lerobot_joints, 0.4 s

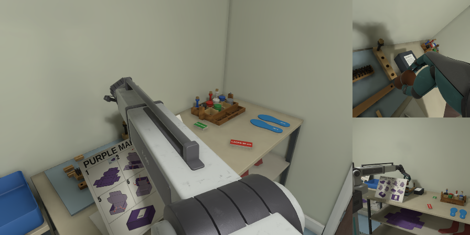R joints 19 88 164 -28 -64 52, 717 -304 189, -1 0 -100, 43 -90 -1, 40, tips 15 17 122, 24 71 123, 6 72 123, -8 28 65, -17 31 56. Torso joints 706. Base. Camera -49 175 675, 65 -60 -46, -68 -73 -2
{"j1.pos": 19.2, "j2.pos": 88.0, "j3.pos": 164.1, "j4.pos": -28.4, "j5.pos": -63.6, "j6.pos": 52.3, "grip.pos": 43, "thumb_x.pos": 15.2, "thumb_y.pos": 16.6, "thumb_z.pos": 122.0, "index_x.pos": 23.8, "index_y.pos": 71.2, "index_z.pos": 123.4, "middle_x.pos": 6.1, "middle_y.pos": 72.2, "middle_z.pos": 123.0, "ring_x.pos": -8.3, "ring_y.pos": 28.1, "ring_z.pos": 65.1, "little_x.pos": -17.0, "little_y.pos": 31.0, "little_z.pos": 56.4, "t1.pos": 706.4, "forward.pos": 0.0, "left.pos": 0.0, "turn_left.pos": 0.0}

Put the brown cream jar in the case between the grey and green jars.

{"j1.pos": 19.3, "j2.pos": 88.0, "j3.pos": 165.8, "j4.pos": -28.3, "j5.pos": -63.6, "j6.pos": 52.1, "grip.pos": 27, "thumb_x.pos": 16.2, "thumb_y.pos": 32.6, "thumb_z.pos": 118.9, "index_x.pos": 22.7, "index_y.pos": 62.6, "index_z.pos": 122.1, "middle_x.pos": 6.0, "middle_y.pos": 65.0, "middle_z.pos": 120.9, "ring_x.pos": -8.4, "ring_y.pos": 28.2, "ring_z.pos": 63.7, "little_x.pos": -16.6, "little_y.pos": 31.1, "little_z.pos": 57.1, "t1.pos": 706.4, "forward.pos": 3.4, "left.pos": -115.9, "turn_left.pos": -0.2}
